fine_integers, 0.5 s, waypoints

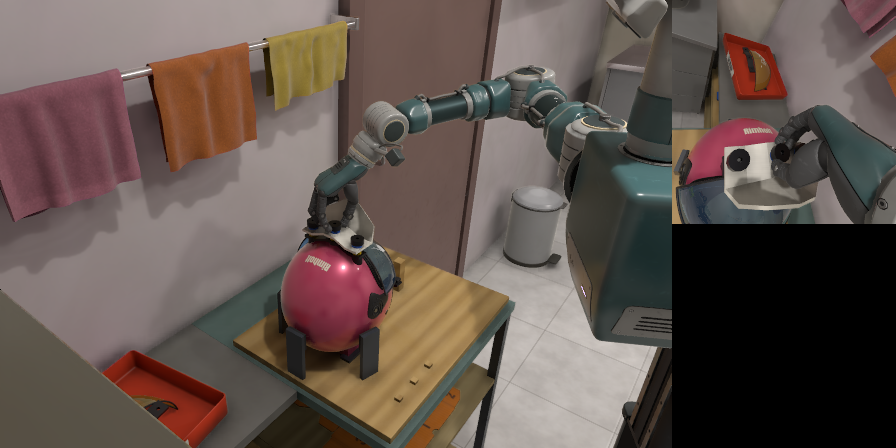R 483 -297 1094, 0 0 -100, 90 44 0, 20, tips 15 30 124, 24 64 125, 6 66 125, -10 43 56, -22 42 51. Base. Camera 330 646 1639, 14 -86 -50, -99 -16 0
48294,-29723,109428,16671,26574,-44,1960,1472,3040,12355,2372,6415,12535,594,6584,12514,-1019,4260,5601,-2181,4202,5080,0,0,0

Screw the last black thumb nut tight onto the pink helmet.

48501,-29420,109364,26271,17251,42,500,1629,3978,12111,2260,5778,12332,594,5903,12289,-1021,4307,5552,-2141,4201,5074,7,1,-2
